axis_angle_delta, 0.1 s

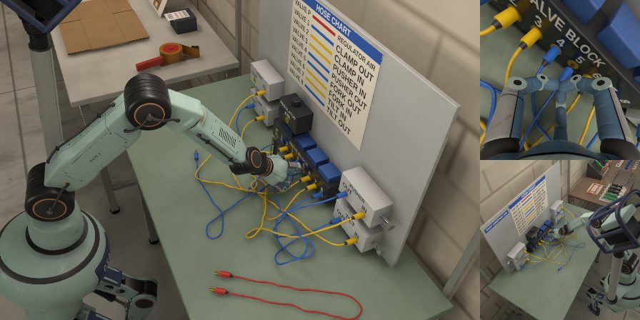R 625 219 37, 61 43 -67, 58 -81 1, 1, tips 0 -9 133, 6 3 130, -8 6 134. Base. Camera 447 -811 1105, 1 72 -70, 100 -2 0

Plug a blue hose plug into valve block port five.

position: 0.7 0.3 0.2; rotation: 1.00 -0.02 0.00 0.5; gripper: 0.0; thumb: 0.0 0.8 -0.6; index: -0.7 -0.3 -0.5; middle: 1.2 -0.8 -0.9
